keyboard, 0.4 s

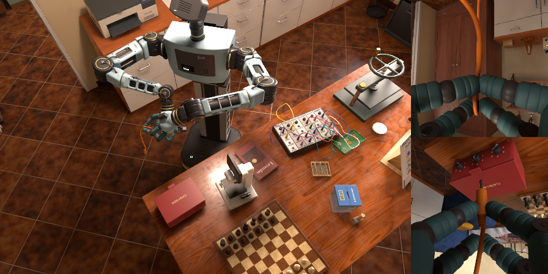R -251 1210 748, -1 75 -66, 100 5 4, 4, tips 19 -8 130, 19 13 131, -19 5 130, -19 -5 130. L -286 963 633, -87 50 -3, 4 0 -100, 0, tips 19 5 109, 19 -6 108, -19 -7 129, -19 6 129. Base. Camera 2265, -5 85 52, 100 6 0

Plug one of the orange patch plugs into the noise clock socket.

R> x4 B -79 -1 2.7
